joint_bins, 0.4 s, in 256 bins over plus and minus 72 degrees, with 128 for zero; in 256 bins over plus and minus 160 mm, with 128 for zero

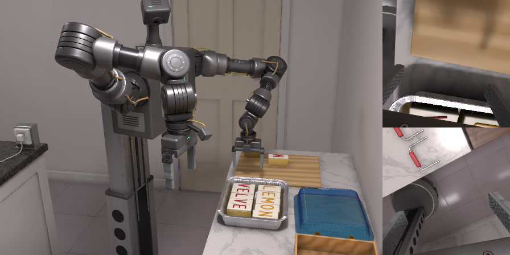R joints -21 128 20 114 -69 29 133, 412 -481 419, 0 0 -100, 0 -100 0, 110. L joints 82 41 -123 130 -63 -29 96, 328 278 95, 0 0 -100, 98 21 0, 110. Torso joints 912. Base. Camera 910 -1368 932, -43 83 -35, 89 45 -3

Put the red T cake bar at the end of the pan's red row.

128 128 128 128 128 128 128 255 127 162 128 126 136 129 88 254 128 128 128 128
